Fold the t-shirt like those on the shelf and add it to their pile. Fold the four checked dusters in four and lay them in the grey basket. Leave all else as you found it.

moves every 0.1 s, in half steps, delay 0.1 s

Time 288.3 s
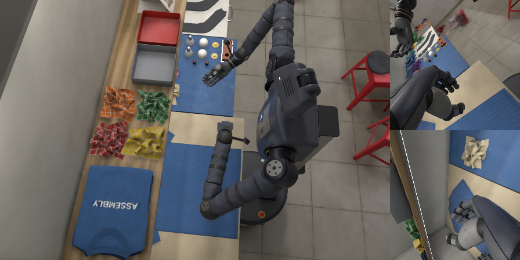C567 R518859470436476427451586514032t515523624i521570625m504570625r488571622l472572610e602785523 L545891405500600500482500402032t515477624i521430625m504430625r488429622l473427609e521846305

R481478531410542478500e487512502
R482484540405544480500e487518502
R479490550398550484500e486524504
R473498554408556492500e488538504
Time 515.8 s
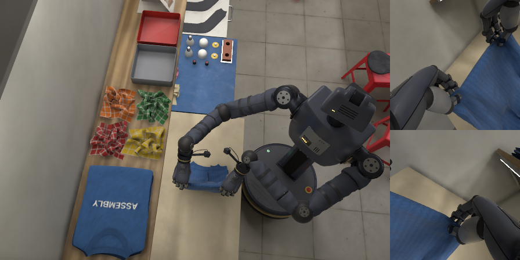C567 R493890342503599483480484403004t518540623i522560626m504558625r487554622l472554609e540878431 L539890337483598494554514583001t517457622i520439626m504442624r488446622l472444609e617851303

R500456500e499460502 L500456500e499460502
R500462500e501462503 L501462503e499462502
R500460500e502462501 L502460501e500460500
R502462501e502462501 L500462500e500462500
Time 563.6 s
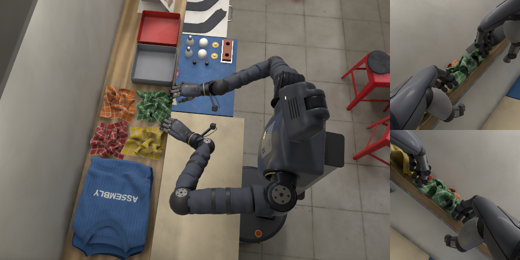C567 R481849433433575500426434492041t515520624i521577625m504576625r487574621l472576609e600837475 L475849397444576534561565454039t516475623i521422625m504420625r488423622l473421609e493792301

R505500498498500512500t500507499i500495500m500497500r500497500l500497500 L508502501507498511500t499504502i500504501m500504501r500504500l500504500
R507502498498500512500t499496501i500498501r500500501l500501500 L508502501509498511500t500500501i500505500m500504500
R506502500498502512500t500503500i500498500m500499500r500499500l500498500 L510502501509498511500t500497500i500502500m500501500r500504500l500504500e501512509
R504500499t500496501i500498500m500498500r500501500l500501500 L506500500t501487497i500508498m500504499r500505500l500505500e501506509
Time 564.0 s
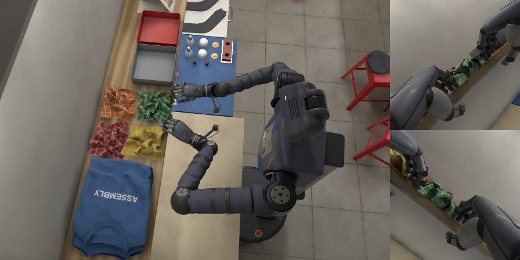C567 R482848433427568499432427493034t515525624i521573626m504573625r487572622l472574609e605842470 L477849398438569537556573460038t515479625i521425626m504426625r488427622l473425609e493796302

R503500499501500503500 L502500501501500503500t500496500i500503500m500501500
Lt500492498i500505499m500502499
Lt499507501i500500501m500500501r500497500l500497500
Ll500496500
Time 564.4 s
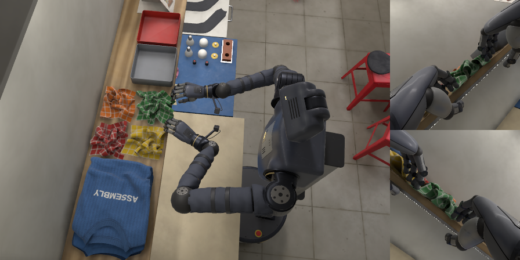C567 R482848432426567500433426493035t515522625i521572626m504572625r487572622l472574609e607844467 L477848398436567538554575461028t515471623i521428625m504428625r488431622l473430609e494797303

hold
hold
hold
R498498499499500502500t500502500i500499500r500495500l500495500 L500500500t501498500i500503499m500501499r500506500l500506500
Rt500507499i500496500m500499500r500494500 L502498501501500503500t501492499i500506499m500503499l500507500
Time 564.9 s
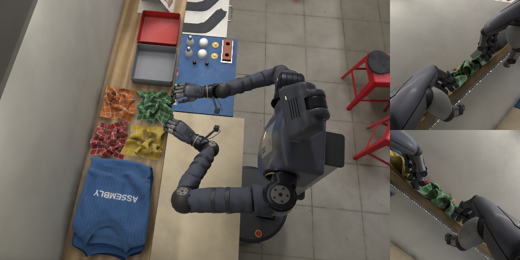C567 R482848432425567500434426493035t515522625i521572626m504572625r487572622l472574609e607844467 L477848398436567538554574461035t514478624i521427626m504428626r488428622l473426609e494797303

R499496497499500502500t500504500m500497500r500497500l500497500 L502496501t500496501i500507500m500506500l500505500
R499496497499500504500t500505500i500494500m500495500r500496500l500496500 L502496501501500503500t500497500i500505500m500504500r500504500l500504500
R499496497t500503500i500494500r500497500 L502496501t500498501i500505500m500504500
R499496497501500503500t500504500i500494500m500495500r500495500l500495500 L502496501502500501500t500498500i500502500m500501500r500504500l500504500
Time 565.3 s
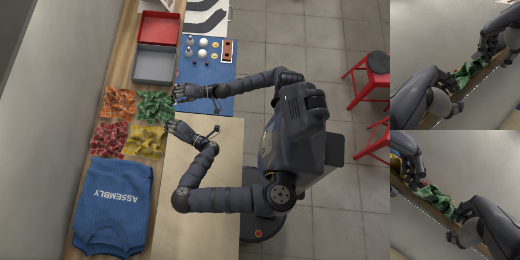C567 R482848432424565499435424494025t515528625i521567626m504568625r487566622l472568609e607845465 L478848398435565539553576461025t515473624i521433626m504433625r488435622l472433609e494798304

R499496497t500504500i500495500m500495500 L501496503502500501500t501491498i500505499m500502499r500503500l500503500
R498496499t500504500i500494500m500495500r500495500l500495500 L499496502t500495500i500506500m500505500r500505500l500505500
R498496499t500504500i500494500m500495500r500495500l500495500 L499494502r500505500l500506500
R498494499t500505500i500494500m500495500r500495500l500495500 L497494501t499499501i500504500r500505500l500506500
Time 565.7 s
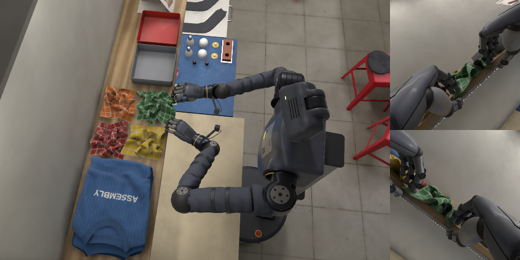C567 R481847432423564499436424493014t515532624i521560626m504562625r487561622l472563609e607845465 L478847398435565539552576462014t516466624i521438625m504436625r488439622l472437609e494798304

R498494499t500505500i500493500m500495500r500494500l501495500 L497494501t500497500i500506500m500505500r500505500l500506500
R498494499t500505500i500493500m500495500r500494500l501495500 L497494501t500496500m500505500r500505500l500506500
Rt499505500i500493499m500495500r500494500l500495500 L499494502t500495500i500505500r500505500l500506500
R501496498t499505500i500493498m500495500r500494500l500495500 L500496500t500496500i500506500m500505500r500506500l500506500
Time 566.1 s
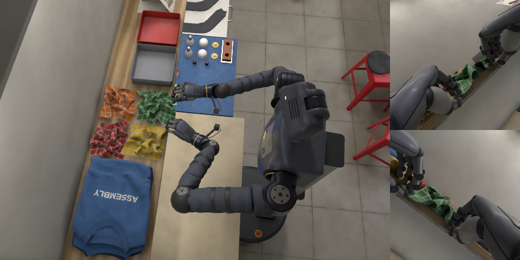C567 R481845432423564499436424493002t516538625i521553626m504557625r487554622l473557609e606845466 L477846399435565539552576462006t515464624i521444626m504442625r488446622l472445610e493797304

Rt500505500m500495500r500494500l500495500 Lt500495500i500506500m500505500r500506500l500505500
R500498500t500507500m500495500l500495500 L500498500t500495500i500507499m500505500r500505500
R500498500m500495500l500496500 Lt500494500m500505500
Rt501507499i500499500m500499500 Lt500492499m500506499
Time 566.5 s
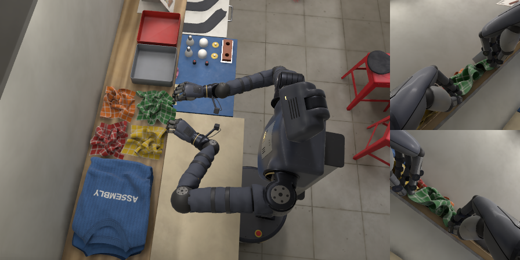C567 R481845432423564499436424493000t514540626i521550626m504551626r487548622l472551609e606845466 L477845399435565539552576462000t515462625i522448626m504447626r488452622l472451610e493797304

Rt502514495i499492497m500496498 Lt500496499i499503499m500506499
Rt502522492i498487495m500494497 Lt501490497i499506498m500503498
Rt503526489i498484493m500492496 Lt502482493i498511496m500505497
Rt503524490i498484493 Lt503474490i498514494m500507496
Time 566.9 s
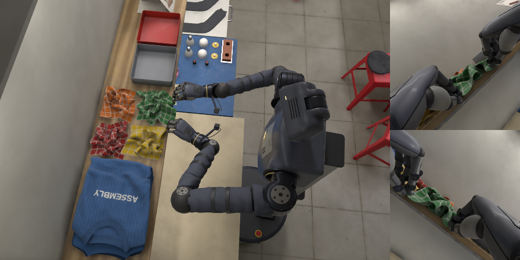C567 R481845432423564499436424493000t514544625i521551626m504549625r487547622l472549609e606845466 L477845399435564539552576462000t515462626i522449626m504448626r488453622l472451610e493797304

Rt504524490m501493497 Lt503473489i498515494
hold
hold
R502494501 L503496499
R505488504e502486513 L506490496
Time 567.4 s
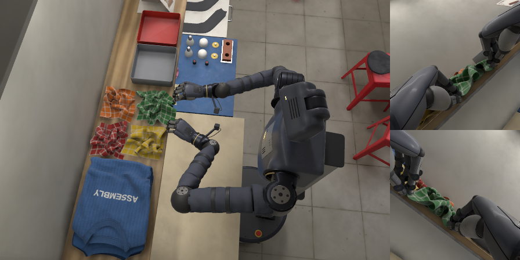C567 R481845432423564499436424493000t514547624i523550625m503549626r487547622l472549609e606845466 L477845399435564539552576462000t514460625i520449626m503448626r488453622l472451610e493797304

R507484504i496486494e502482518 L506482496
R509482505 L506480496
R511480506t504522491m502492496 L508480494e497484497
R509480505 L508480494e498486495
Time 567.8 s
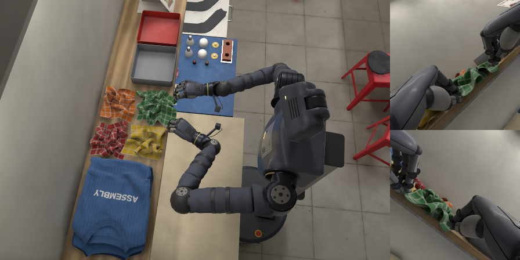C567 R482842432423564499436424493000t514547624i524548625m503549626r487547622l472549609e606841469 L478842398435565539552576462000t514460625i520449626m503449626r488453622l472451610e493795303

R507484504t501496500i497503500m501501499r500504500l500504500 L506484496e499488497
R505488504 L504488495
hold
R502498501t501498500i500502500m499500500 L500498500
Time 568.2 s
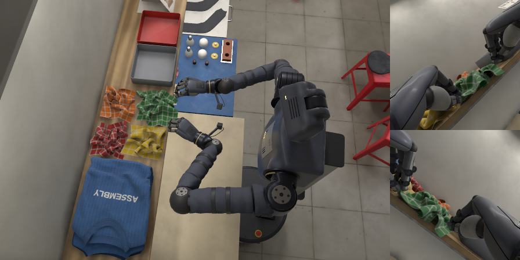C567 R484838434423564499436424493000t513544624i522549625m504551626r487550622l472552609e607839472 L480838397435565539552576462000t514460625i520449626m503449626r488453622l472451610e493792302

Rt502501499i500501500
Ri501502500
Rt502501500
Rt502501500
hold
Ri501503501
Ri501504501
Rt501500500
hold
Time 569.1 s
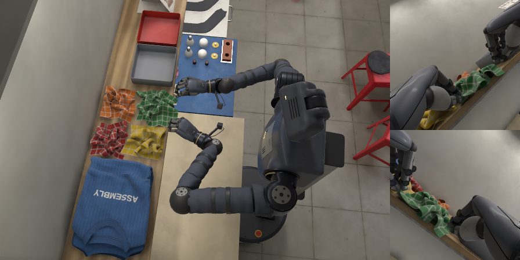C567 R484838434423564499436424493000t512542624i522548625m504551625r487551622l472553609e607839472 L480838397435565539552576462000t514460625i520449626m503449626r488453622l472451610e493792302

hold
hold
Rt501500499m501499499
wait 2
Rt501503499i501503501m500498500
Rt501503499i502504501m500499500
R503502499498498499500t501496501i501509502m500505501r500506500l499506501
R505502498498494499500t501484501i502518502m500515500r500512500l499513501
R507504498498492499500t500477500i501525501m500519500r500522501l500517500
R510504497498492499500t500481500i501520500m500513499r500516500
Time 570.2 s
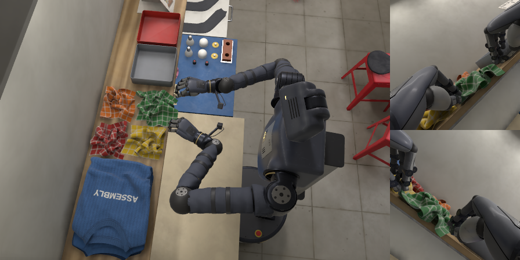C567 R485838433424565497436424492002t513538624i523554627m504555626r487556622l471558610e608838473 L480838397435565539552576462000t514460625i520449626m503449626r488453622l472451610e493792302

R510504497498492499500t501489500i499512499m500510500l501508499
R508506496497492501500t501497500i498504499m500505500r500503499l501506499
R505508498
R503508497500498500500t501501500
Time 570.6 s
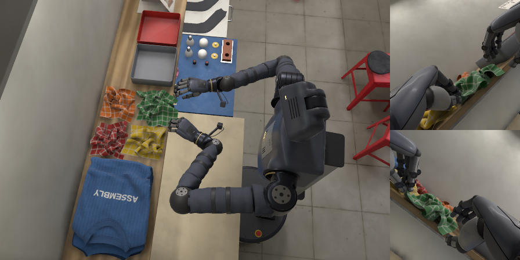C567 R486839432424564492436423490038t514520624i523574626m504571625r487572622l472572609e610835474 L480838397435565539552576462000t514460625i520449626m503449626r488453622l472451610e493792302

R501512496i499500500l500501500
R499516496
R497520497i499499500
R494522498
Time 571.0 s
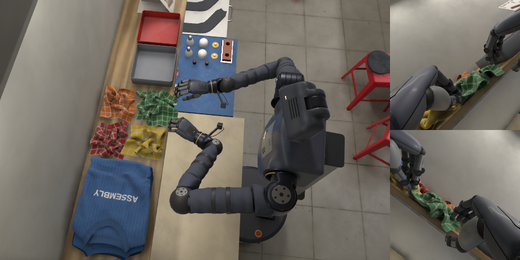C567 R487842432424564491437424489038t514521624i521574626m504572625r487573622l472575609e611837473 L480838397435565539552576462000t514460625i520449626m503449626r488453622l472451610e493792302

R494518498
R492512497t501503501i500497500m500497500r500498500l500497500
R491506497t501505499i500496499m500498499
R487502495t501503501i500497500m500498500l500498500
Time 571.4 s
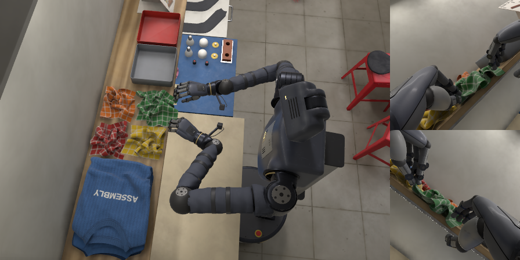C567 R485846431424564491437423489036t514521624i521572626m504572625r487573622l472575609e611840470 L480838397435565539552576462000t514460625i520449626m503449626r488453622l472451610e493792302

R484498497t501506499i500496499m500498499
R482498496t501511498i500493499m500496500r500494500l500494500
R486500497t500499500i500501500m500500501r500499500l500500501
R490498499t499497501i500502501m500501501r500497500l500497500
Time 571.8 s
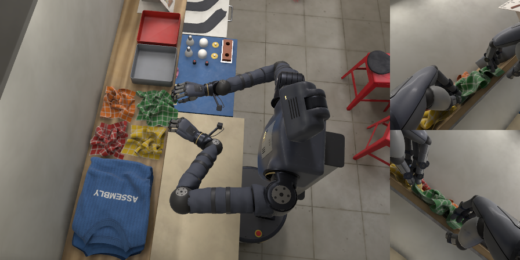C567 R482846431424564491437423489025t516528624i521567625m504569625r487570622l472572609e607841470 L480838397435565539552576462000t514460625i520449626m503449626r488453622l472451610e493792302

R494498498t499500500i500500501m500499500r500495500l500496500
R496498499t501510498i500494499m500497499
R498498499t502519495i500489497m500494498
R500498500t500501501i500495500m500495500r500497500l500497500
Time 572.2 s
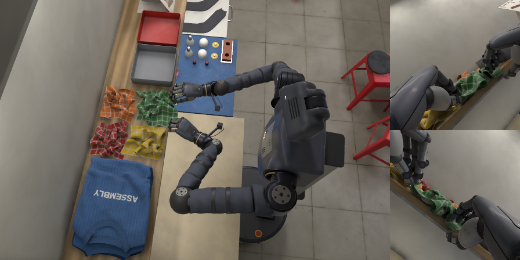C567 R480846430424564491437423489022t515530623i521566625m504568625r487564622l472566609e605841470 L480838397435565539552576462000t514460625i520449626m503449626r488453622l472451610e493792302

R500496500t499497502
Rt499494503i500500502m500497501r500495500l500495500
Rt499500501i500496500m500496500r500495500l501495500
R500498500t500503500i500495500m500495500r500495500l501494500
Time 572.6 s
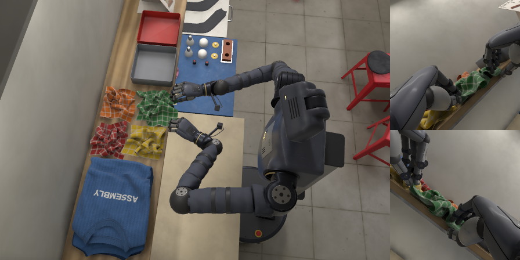C567 R480845430424564491436424489013t515533624i521561625m504563625r487561622l472563609e605840470 L480838397435565539552576462000t514460625i520449626m503449626r488453622l472451610e493792302

Rt500504500i500494500m500495500r500494500l500495500
Rt500504500i500495500m500495500r500494500l500495500
Rt500504500i500494500m500495500r500494500l500495500
Rt500504500i500494499m500495500r500494500l500495500
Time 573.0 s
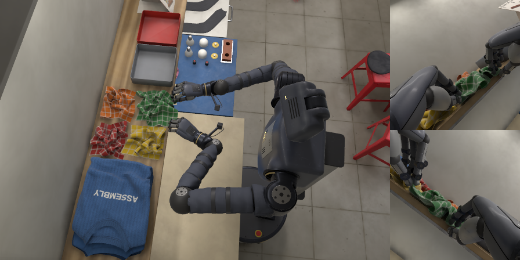C567 R480845430424564491436424489004t515537624i521555626m504557625r487554622l472556609e605840470 L480838397435565539552576462000t514460625i520449626m503449626r488453622l472451610e493792302

Rt500505500i500494499m500495500r500495500l500495500
Rt500505500i500494498m500495500l500496500
Rt500507500m500494500
Rt500507498i499495498m500498499
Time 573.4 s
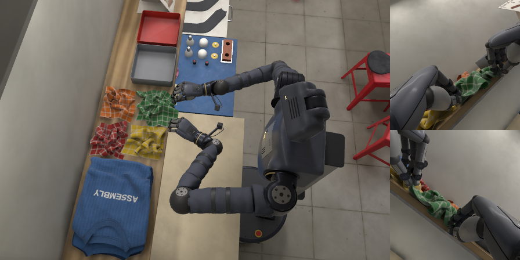C567 R480845430424564491437423489000t515538625i521552626m504552626r487547622l472550609e605840470 L480838397435565539552576462000t514460625i520449626m503449626r488453622l472451610e493792302

Rt501516494i499491496m501495497
Rt502524490i498486494m501493495 L500500500
Rt503526489i498484494m501492496
hold
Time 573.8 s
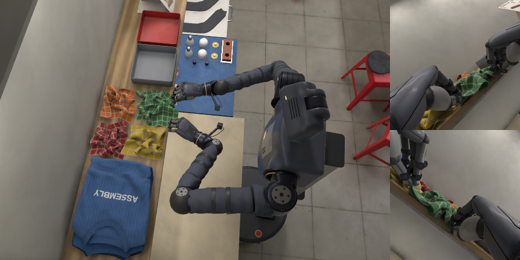C567 R480845430424564491437423489000t514541625i522552626m504551626r487547622l472549609e605840471 L480838397435565539552576462000t514460625i520449626m503449626r488453622l472451610e493792302

hold
R500500500
hold
R498500499
hold
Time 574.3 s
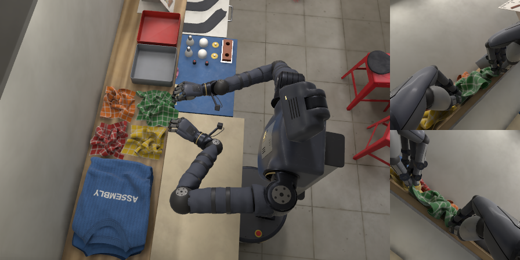C567 R480845430424564491437423489000t513541625i521551626m504550626r487547622l472549609e605840471 L480838397435565539552576462000t514460625i520449626m503449626r488453622l472451610e493792302

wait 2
R503488503499496497500 L501494498501500498500
R509478505500494494500 L501488496499498496500
R513472506501494492500 L504486495498498493500
R516468508499494491500 L504484493497498490500
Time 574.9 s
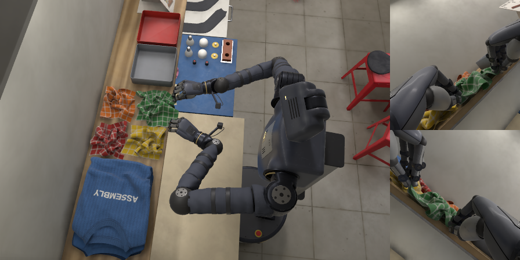C567 R481842431426566489435425488000t513541625i521551626m504550626r487547622l472549609e604836475 L480837396435566539554575462000t514460625i520449626m503449626r488453622l472451610e493791301

R518462508499494491500 L505480491498496489500
R516460510501494490500 L505478491499496489500
R514462509502494488500 L505478491497496490500
R512462508501492490500 L504476493495494490500e498476499
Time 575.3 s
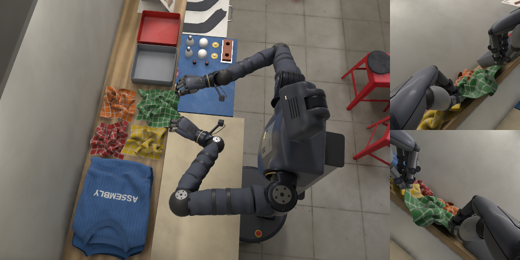C567 R485835433431571486431430485000t513541625i521551626m504551626r487547622l472549609e603822485 L481833395440571536560570462000t514460625i520449626m503449626r488453622l472451610e492788299

R510460508501492490500 L504472493495494490500e498472499
R508458507502492488500 L506468494495494490500e498472499
R508456507505492487500e493452514 L505460491494492487500e500468500
R508452509505492487500e496424518 L505454491494492487500e498464499
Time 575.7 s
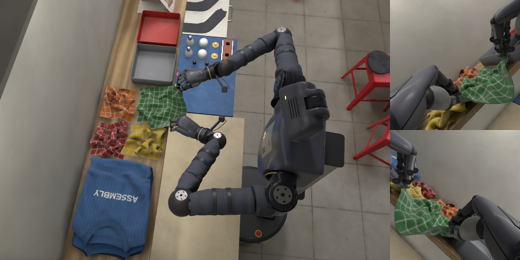C567 R487826434438577483426436480000t513541625i521551626m504551626r487547622l472549609e601804493 L483827393444577531567564463000t514460625i520449626m503449626r488453622l472451610e492783299

R508452507503492486500 L507450492494492487500e501464496
R506450513505492487500 L508450490494492487500e503464499
R508458507505492487500 L507454492494494487500e503466497
R506462506502492488500 L504458493495494490500e502470494
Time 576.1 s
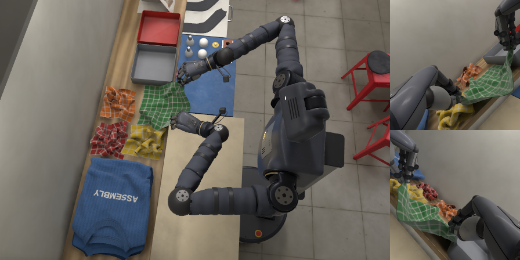C567 R489816436448583483421445473000t513541625i521551626m504551626r487547622l472549609e601791495 L484817391450583524575555464000t514460625i520449626m503449626r488453622l472451610e492775298

R504470506501494490500 L502466494496494492500e503476499
R503476503502494494500 L501474496498496495500
R501486498501496496500 L501486498499498496500
hold
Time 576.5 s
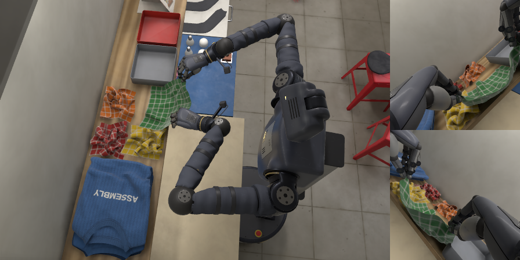C567 R491809438454587482419451468000t513541625i521551626m504551626r487547622l472549609e600789495 L485809389455587520580549466000t514460625i520449626m503449626r488453622l472451610e493770298

hold
R500500500
hold
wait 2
R502484501 L501484496498500499500
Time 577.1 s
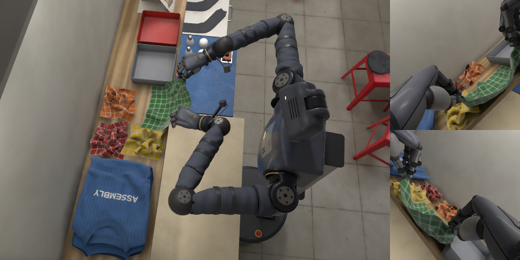C567 R491809437455588482419452467000t513541625i521551626m504551626r487547622l472549609e599789495 L485809389456588520581548466000t514460625i520449626m503449626r488453622l472451610e493770298

R503468503501498498500 L502468494499498497500
R504454506503496497500 L504454493499498496500
R506448506504496495500 L504446493498498495500
R507442504502496494500 L504442493498498495500e510458495
